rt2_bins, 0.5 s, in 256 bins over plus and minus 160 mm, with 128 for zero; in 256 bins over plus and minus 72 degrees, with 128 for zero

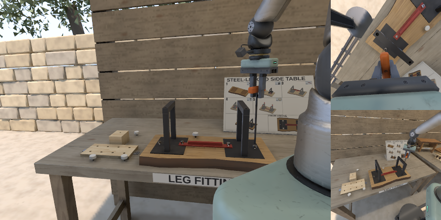R 399 -240 235, 0 0 -100, 100 8 0, 19. Camera -85 379 355, 86 -45 -22, -47 -88 -4

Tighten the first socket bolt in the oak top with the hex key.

0 128 127 125 128 128 128 232
